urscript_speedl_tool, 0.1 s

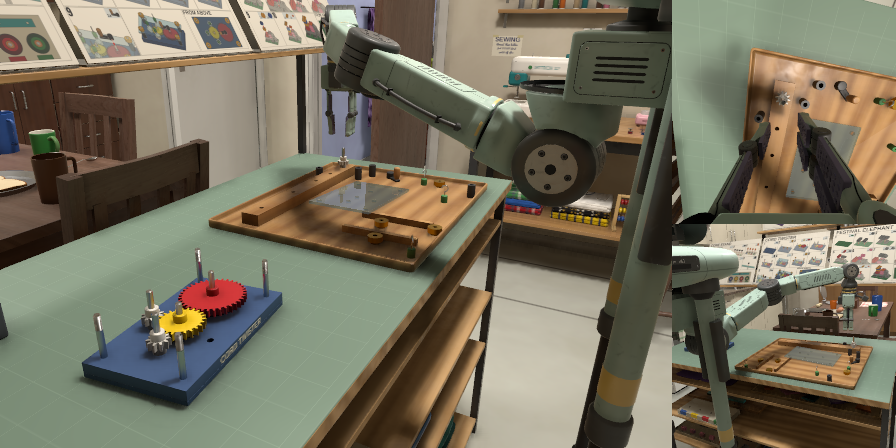R 13 246 1298, 1 100 -1, 95 -1 -30, 34. Base. Camera 384, 0 36 93, 100 0 0

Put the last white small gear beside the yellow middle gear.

speedl(in_tool([0.065, -0.001, 0.062, 0.00, 0.00, 0.00]), a=5)
rq_move(183)
set_base([0.000, 0.000, 0.00])
